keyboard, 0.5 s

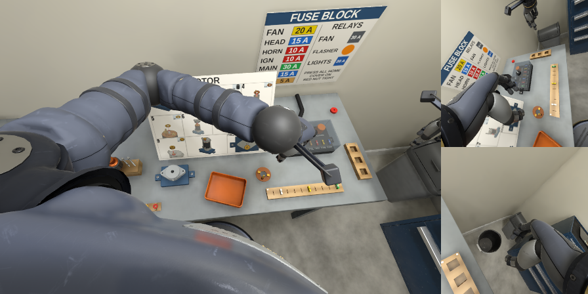R 623 550 310, -1 100 0, 83 1 57, 38, tips 15 20 124, 24 73 125, 6 74 125, -10 40 66, -21 39 60. L 172 456 221, 0 100 0, -75 0 -66, 44, tips 15 -17 124, 24 -77 125, 6 -77 125, -10 -40 66, -22 -39 60. Base. Head 23 63. Camera 709, 0 89 45, 100 0 0

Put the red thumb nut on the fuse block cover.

R> a1 w1 x1 L> a1 x1 B 0 0 14.8
